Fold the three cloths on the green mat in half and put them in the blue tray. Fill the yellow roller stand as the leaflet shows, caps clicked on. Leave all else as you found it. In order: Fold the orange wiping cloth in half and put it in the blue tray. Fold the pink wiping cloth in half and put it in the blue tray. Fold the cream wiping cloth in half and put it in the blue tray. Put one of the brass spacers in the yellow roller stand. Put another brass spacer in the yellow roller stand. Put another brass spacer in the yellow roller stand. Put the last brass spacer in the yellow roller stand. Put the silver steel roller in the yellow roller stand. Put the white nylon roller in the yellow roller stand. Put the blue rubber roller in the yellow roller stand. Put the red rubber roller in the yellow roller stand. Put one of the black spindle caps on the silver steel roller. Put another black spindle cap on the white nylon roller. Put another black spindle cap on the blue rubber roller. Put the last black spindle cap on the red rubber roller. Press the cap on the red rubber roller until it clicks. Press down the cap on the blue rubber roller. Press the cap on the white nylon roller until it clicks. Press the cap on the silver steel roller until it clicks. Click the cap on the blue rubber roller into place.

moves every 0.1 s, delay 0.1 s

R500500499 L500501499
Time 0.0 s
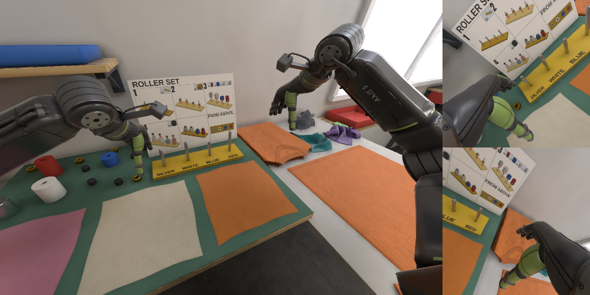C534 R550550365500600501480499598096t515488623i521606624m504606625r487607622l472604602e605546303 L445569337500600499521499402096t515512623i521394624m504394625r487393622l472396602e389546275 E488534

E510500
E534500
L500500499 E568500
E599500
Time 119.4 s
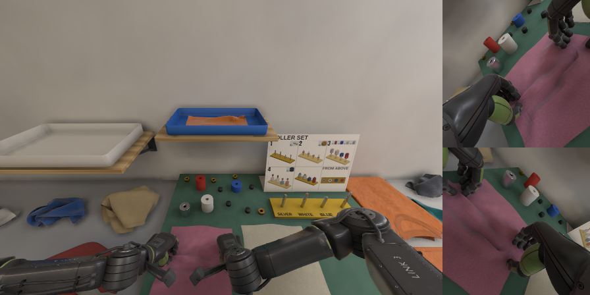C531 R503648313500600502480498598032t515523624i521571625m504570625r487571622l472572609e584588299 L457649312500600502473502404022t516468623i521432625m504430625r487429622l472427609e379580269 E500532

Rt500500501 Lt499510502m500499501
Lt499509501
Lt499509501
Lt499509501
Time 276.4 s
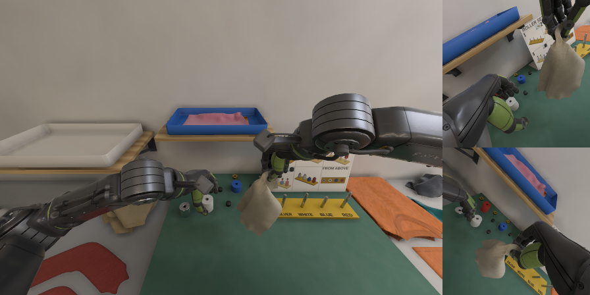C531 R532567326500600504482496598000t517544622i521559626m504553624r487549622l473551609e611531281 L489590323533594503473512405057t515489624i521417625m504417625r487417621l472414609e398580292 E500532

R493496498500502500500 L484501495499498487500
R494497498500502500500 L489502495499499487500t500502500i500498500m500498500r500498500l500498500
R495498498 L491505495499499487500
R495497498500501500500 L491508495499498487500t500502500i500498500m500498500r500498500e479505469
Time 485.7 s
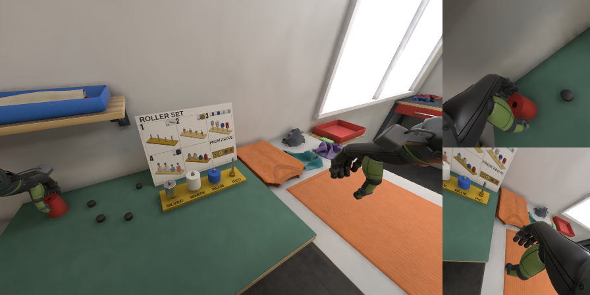C531 R576565316500600500492500600049t514515624i521579625m504579625r487580622l472581610e632556254 L354609339500600500545500411063t515492625i521413626m504416625r488414622l472416610e367558241 E500532

Lt500497500m500505500r500505500l500504500
Lt500497500i500502500m500505500r500505500l500505500
Lt500496500i500502500m500505500r500505500
Lt500496500i500503500m500505500r500505500l500504500
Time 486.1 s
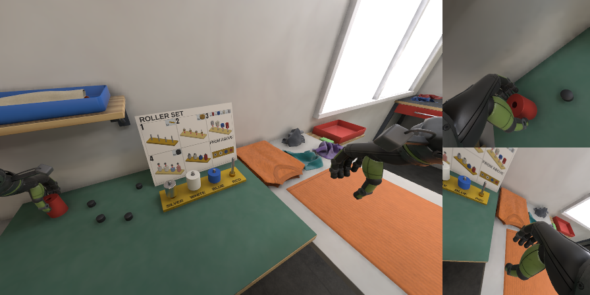C531 R576565316500600500492500600049t514515624i521579625m504579625r487580622l472581610e632556254 L354609339500600500545500411055t515489625i521415626m504422625r488420622l472421609e367558241 E500532

Lt500496500m500505500r500505500l500505500
Lt500496500i501503500m500501500r500505500
Lt500500499i501503500r500506500l500505500
Li500504500m500499500r500506500l500505500
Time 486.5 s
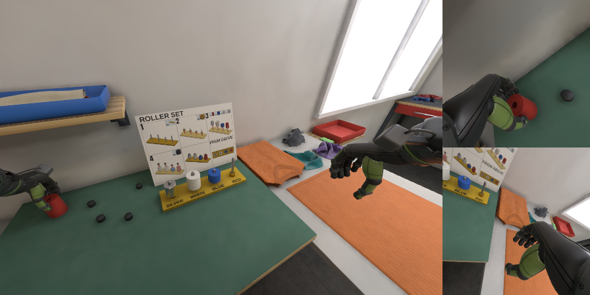C531 R576565316500600500492500600049t514515624i521579625m504579625r487580622l472581610e632556254 L354609339500600500545500411049t515485625i521418626m504425626r488427622l472427609e367558241 E500532

Li500505500r500506500l500505500
Li500506499r500506500l500505500
Lt500500501i500506500r500506500l500506500
Li500506500r500506500l500506500
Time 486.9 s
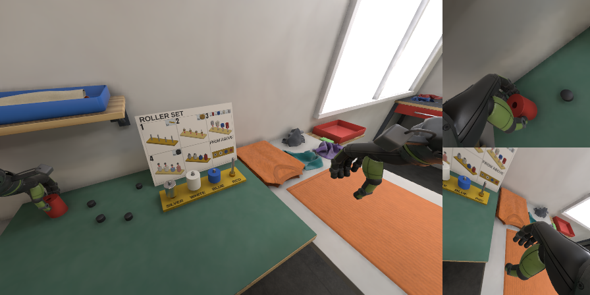C531 R576565316500600500492500600049t514515624i521579625m504579625r487580622l472581610e632556254 L354609339500600500545500411047t515486624i521425625m504425626r488434622l472433609e367558241 E500532

Li500505500r500506500l501506500
Lt500493499i500503499m500502499r500495499l500495500
Lt501481497i500507498m500505499l500492500
Lt501471494i499512497m500507498
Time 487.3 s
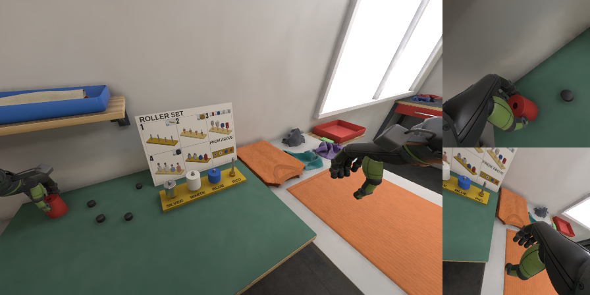C531 R576565316500600500492500600049t514515624i521579625m504579625r487580622l472581610e632556254 L354609339500600500545500411044t515486624i521428625m504426625r488435622l472435610e367558241 E500532

Lt502470493i499516496m500508498r500499500
L500501500t502474494m500509498r500502500
Lt501479496i500514497m500508498l500501500
hold
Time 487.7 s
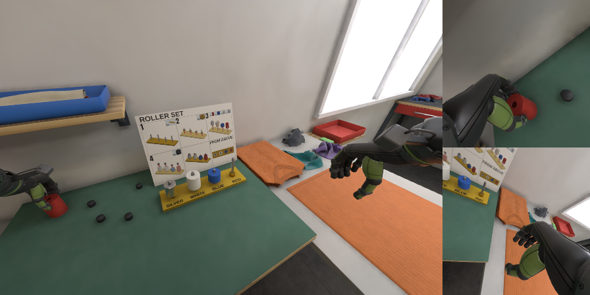C531 R576565316500600500492500600049t514515624i521579625m504579625r487580622l472581610e632556254 L354609339500600500545500411041t515483624i521427625m504426625r488434621l472431609e367558241 E500532

Lr500502500
hold
L501498499
L502495498
L507493492
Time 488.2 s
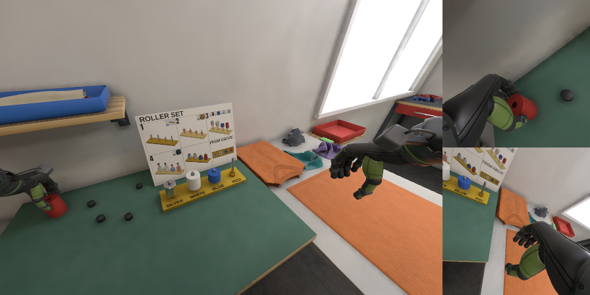C531 R576565316500600500492500600049t514515624i521579625m504579625r487580622l472581610e632556253 L354608338500600500545500411041t515483624i522428625m504426625r488435621l472431609e367558241 E500532

L513493485500501500500
L518493480500502500500
L523493478500503500500t502475495i499515497m501508498
Re501500500 L526493479500503500500t502473494i499516497m501509498e500510481
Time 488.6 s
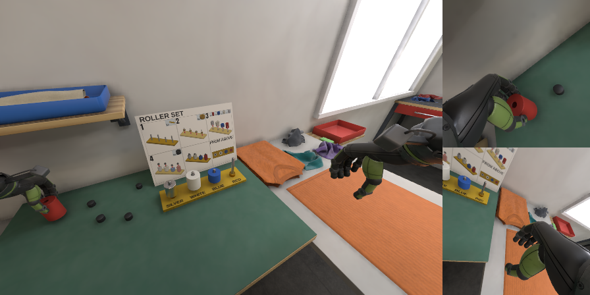C531 R576565316500600500492500600049t514515624i521579625m504579625r487580622l472581610e632556254 L361605332500600500544500410041t515483624i522428625m504426625r488435621l472431609e366560233 E500532

L528492481499503500500t502470492i499518495e502511485
L532490487499504499500m500510497e500505491
L536487494500505499500
L541486499499506500500
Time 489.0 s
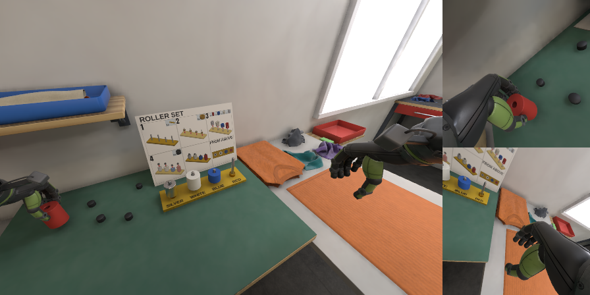C531 R576565316500600500492500600049t514515624i521579625m504579625r487580622l472581610e632555253 L374601325500600500538500408041t515483624i522428626m504426625r487435622l472431609e367563229 E500532

L544484503500507500500
L546483506500507499500
L546483508500508499500
L544485511499508500500
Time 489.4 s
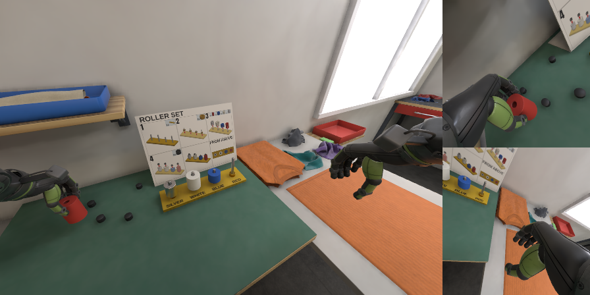C531 R576565316500600500493500600049t514515624i521579625m504579625r487580622l472581610e632555253 L393594326500600500529500404041t515483624i522428626m504426625r487435622l472431609e366558237 E500532

L544486514499507500500
L544486516500507500500
L543487516500508500500e509478534
L543488518500508499500e512476535
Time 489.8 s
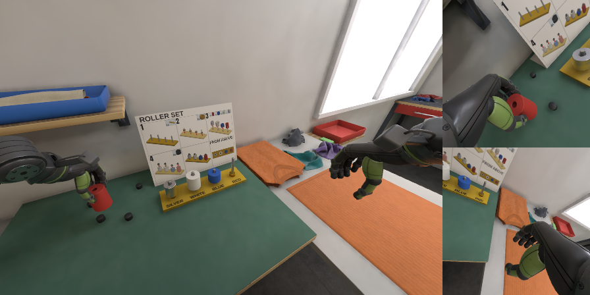C531 R576565316500600500492500600049t514515624i521579625m504579625r487580622l472581610e632555253 L412587332500600499518499402041t515483624i522428626m504426625r487435622l472431609e369550252 E500532

L544487519501507499500e515477536
L544489519501507500500
L544490520500508500500
L544492520500508500500
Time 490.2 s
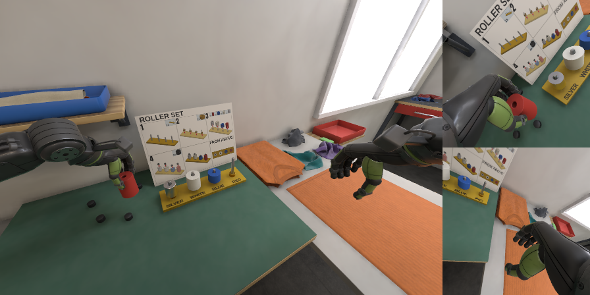C531 R576565316500600500492500600049t514515624i521579625m504579625r487580622l472581610e632555253 L432582341500600499506499400041t515483624i522428626m504426625r487435622l472431609e377540268 E500532

L544494519500508500500
L544494520501508499500e527486532
L543495520501508499500e528486529
L543495520500508500500
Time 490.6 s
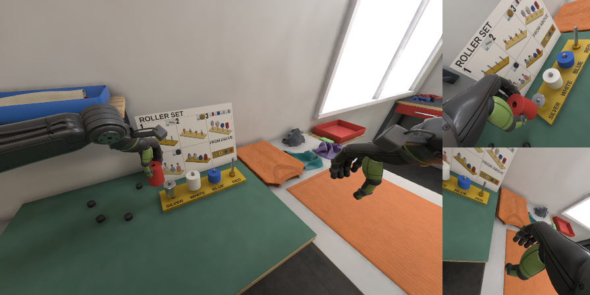C531 R576565316500600500492500600049t514515624i521579625m504579625r487580622l472581610e632555253 L451579350500600499494499400041t515483624i522428626m504426625r487435622l472431609e389534282 E500532

L543496521500508500500
L543496522501508500500
L542497522501508500500
L542497521501508500500e536496522
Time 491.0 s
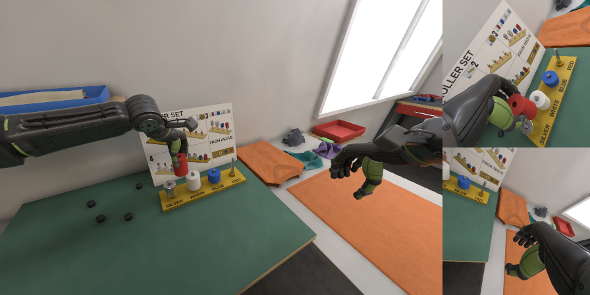C531 R576565316500600500492500600049t514515624i521579625m504579625r487580622l472581610e632555253 L470577360500600499481499402041t515483624i522428626m504426625r487435622l472431609e404532295 E500532

L541499521501508499500e537498521
L542499521501508499500e538501520
L543500521500508500500e542504519
L543500521500508500500e544506517
